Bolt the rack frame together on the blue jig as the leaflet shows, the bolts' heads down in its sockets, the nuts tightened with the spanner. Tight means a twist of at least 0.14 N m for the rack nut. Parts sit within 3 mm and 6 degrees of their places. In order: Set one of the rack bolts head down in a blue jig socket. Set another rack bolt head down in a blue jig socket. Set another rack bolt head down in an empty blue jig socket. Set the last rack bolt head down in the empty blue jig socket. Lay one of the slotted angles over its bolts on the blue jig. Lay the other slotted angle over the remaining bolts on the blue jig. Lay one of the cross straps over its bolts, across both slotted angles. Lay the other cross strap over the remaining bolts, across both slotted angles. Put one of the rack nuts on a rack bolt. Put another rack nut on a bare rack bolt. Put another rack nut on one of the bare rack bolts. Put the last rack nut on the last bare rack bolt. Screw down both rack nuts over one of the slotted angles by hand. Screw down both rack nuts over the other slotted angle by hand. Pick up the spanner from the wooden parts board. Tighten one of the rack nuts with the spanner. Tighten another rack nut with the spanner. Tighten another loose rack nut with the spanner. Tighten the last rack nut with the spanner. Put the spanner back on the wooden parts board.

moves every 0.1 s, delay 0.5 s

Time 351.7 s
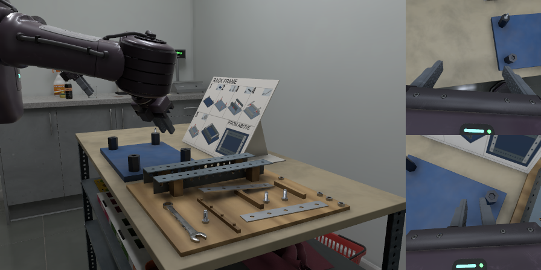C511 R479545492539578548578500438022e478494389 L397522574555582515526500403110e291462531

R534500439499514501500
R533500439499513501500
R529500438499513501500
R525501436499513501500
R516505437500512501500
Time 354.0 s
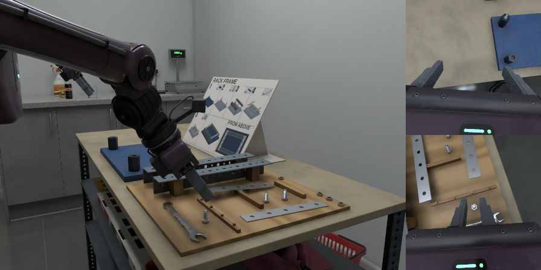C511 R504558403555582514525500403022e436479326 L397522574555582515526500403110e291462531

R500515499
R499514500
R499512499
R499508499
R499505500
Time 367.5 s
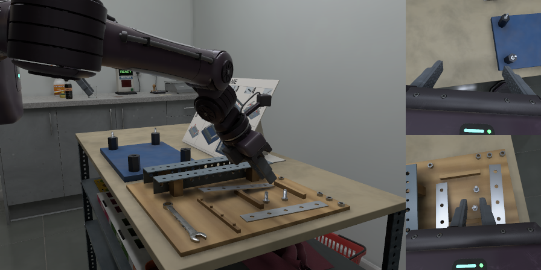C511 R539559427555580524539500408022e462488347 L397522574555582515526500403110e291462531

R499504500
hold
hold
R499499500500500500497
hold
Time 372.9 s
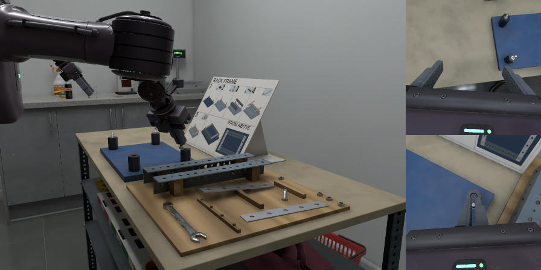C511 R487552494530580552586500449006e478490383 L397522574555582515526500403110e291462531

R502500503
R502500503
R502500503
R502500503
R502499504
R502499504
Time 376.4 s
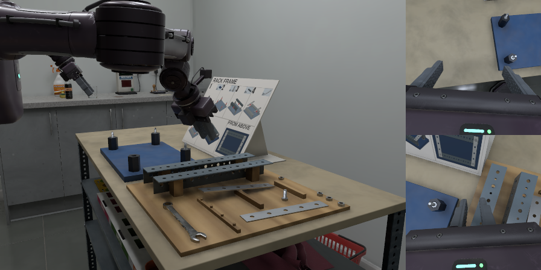C511 R512545473540581543573500431022e475486370 L397522574555582515526500403110e291462531

R541510452500513500500
R533517459500511500500
R525523468500508500500
R516522480499505500500
R509516489499503500500
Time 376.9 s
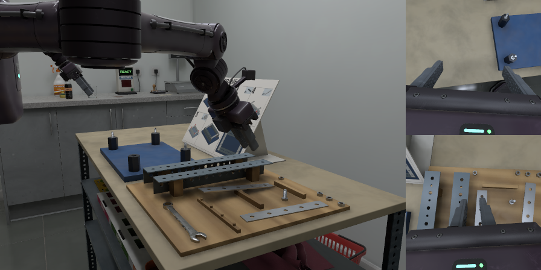C511 R537546445549582530552500415022e470485357 L397522574555582515526500403110e291462531

R503508496
hold
hold
hold
hold
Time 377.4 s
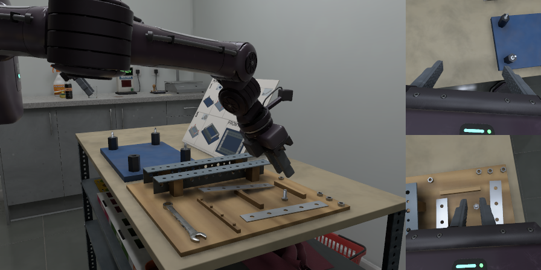C511 R550557429552583523540500408022e468488355 L397522574555582515526500403110e291462531

hold
hold
R499499500
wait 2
R499503500
R499507500
R498512499
R499514499
R499515499e501503502
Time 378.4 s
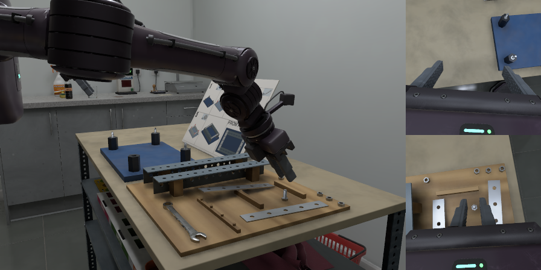C511 R550558429552582522540500408022e468488355 L397522574555582515526500403110e291462531

R499513499e501502502
R499507499501501499500e501500502
R499504499e501500502
R500501499500500500500e501501502
R499500500e501502502
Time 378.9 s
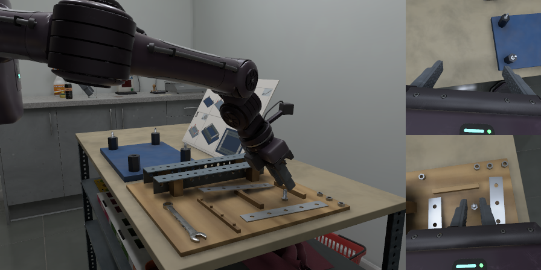C511 R550565429552582522540500408022e468490356 L397522574555582515526500403110e291462531

R499499500
R499499499500500500497
hold
hold
hold
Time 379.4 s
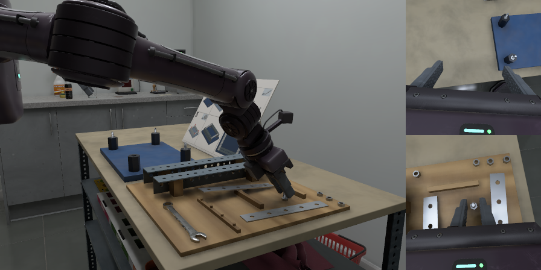C511 R550567429552582522539500408022e468490356 L397522574555582515526500403110e291462531

R499499500500500500497
hold
R499499500500500499497
hold
R499500499500500500497
hold
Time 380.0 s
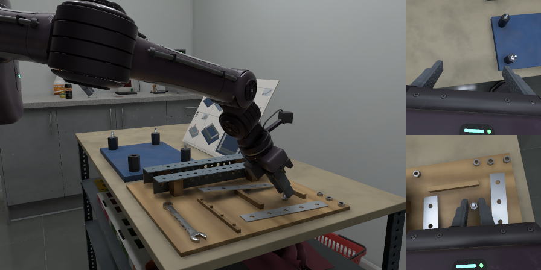C511 R550567429552582522539500408016e468490356 L397522574555582515526500403110e291462531

R500499499500500500497
hold
hold
hold
R498495500500500500497
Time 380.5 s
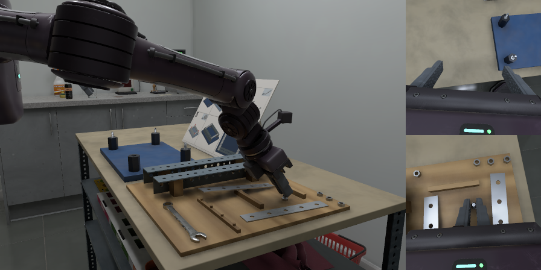C511 R550567430553582522539500408010e468490356 L397522574555582515526500403110e291462531

R497488500500499500500
R494477502500498500500
R487468505500497500507
R476463511500494500500
R466464516500490500500
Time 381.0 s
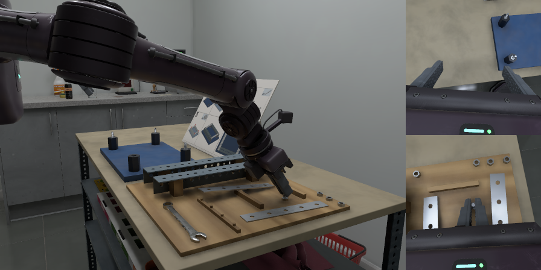C511 R550566430553582522539500408006e468490356 L397522574555582515526500403110e291462531

R456473521500487500500
R447484524500485501500
R442492526500484501500
R440497528500483500500
R440500529500482500500e501498500
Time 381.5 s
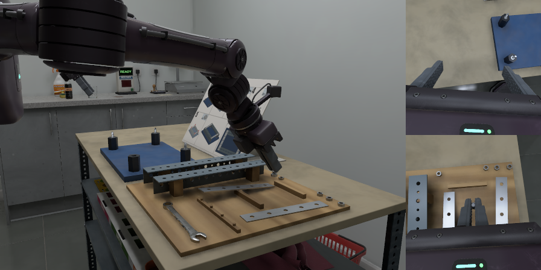C511 R540550435551582528549500413006e466485351 L397522574555582515526500403110e291462531

R441500531500482501500
R443500535500482501500
R446500538500482500500
R450500541501482500500
R450500541501483500500
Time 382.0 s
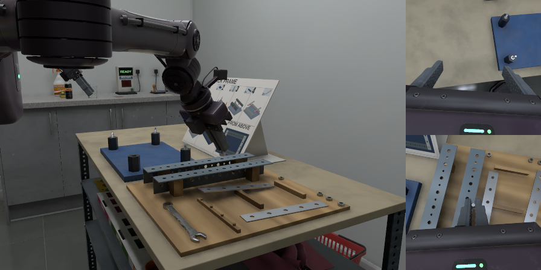C511 R509545450540582541573499432006e464484349 L397522574555582515526500403110e291462531

R448502532500484500500e515501530
R447504520500486500500
R451508507500489500500
R456512497500491501500
R469512493501494501500
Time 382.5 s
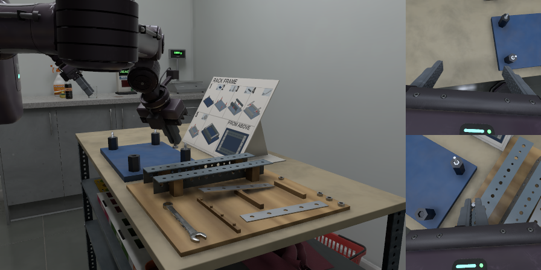C511 R480545472523582553592499460006e472486362 L397522574555582515526500404110e291462531

R482510494501497500500
R492505496
R497501498
hold
hold
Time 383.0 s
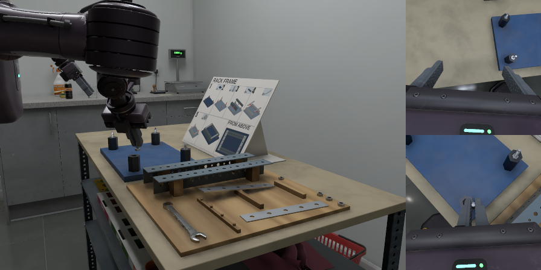C511 R455550477512582556598500479006e474489368 L397522574555582515526500403110e291462531

hold
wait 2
R501499498
hold
hold
R499500499
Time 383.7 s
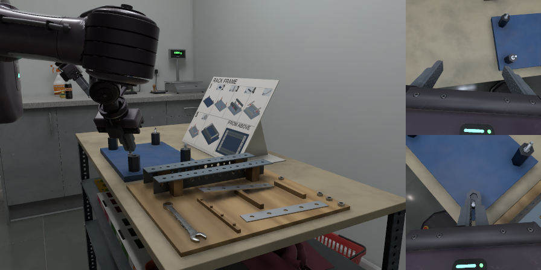C511 R453552476512582556598500480006e474490368 L397522574555582515526500403110e291462531

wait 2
R500500500
R500500502
R500500504
R501500504
R501500504
R500500504500499500500
R500500504
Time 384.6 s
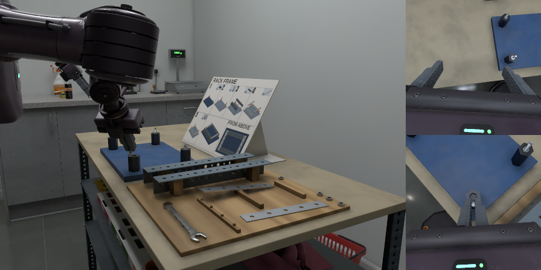C511 R453552476512582556598500480006e474490369 L397522574555582515526500403110e291462531

R501500504500500500500
R501501503
R500502501
R499504500
R500504499
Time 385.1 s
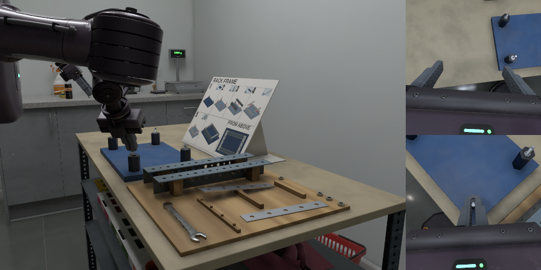C511 R454553479511582556598500481006e475491372 L397522574555582515526500403110e291462531

R500503499
R500502498
hold
hold
R500500498500500500516
